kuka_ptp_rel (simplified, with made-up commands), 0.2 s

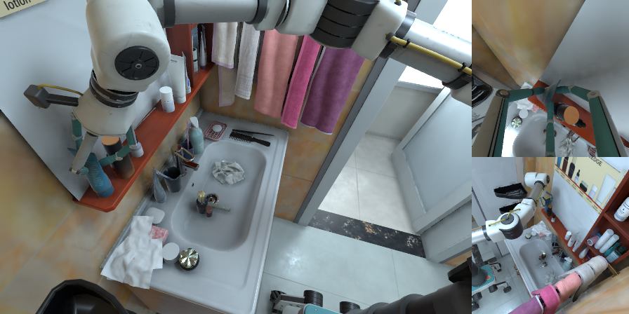R joints 100 18 -94 60 -100 69 -52, 786 -17 516, 51 6 -86, 12 -99 1, 28, tips 0 -20 199, 17 10 200, -17 10 199. Torso joints 508. Base. Camera 453 211 895, 13 -65 -75, -96 -27 6

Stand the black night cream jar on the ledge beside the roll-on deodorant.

PTP_REL {A1 0.04, A2 -0.14, A3 0.04, A4 -0.19, A5 0.04, A6 0.06, A7 -0.07}
GRIP(27.5)
